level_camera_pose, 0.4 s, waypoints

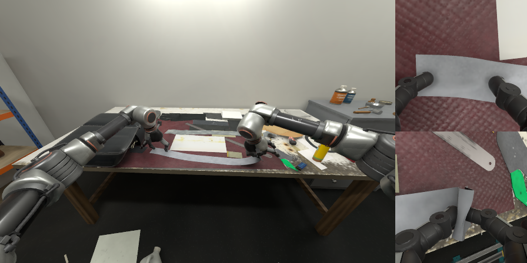R 294 410 502, 45 83 34, 89 -43 -15, 0, tips 0 -9 144, 23 77 145, 0 8 143, -23 77 145. L -215 449 603, 7 96 26, 97 0 -25, 61, tips 0 40 145, 23 -102 129, 0 -38 147, -23 -102 130. Base. Camera 1194, 0 49 87, 100 0 0
R574602375545583534589457485000t500500500i500500500m500500500r500500500 L446612401507596526597500475061t500500500i500500500m500500500r500500500 B500500500

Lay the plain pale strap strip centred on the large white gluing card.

Rt500514493m500488495 L446616401507597525597500475060t500499500m500501500
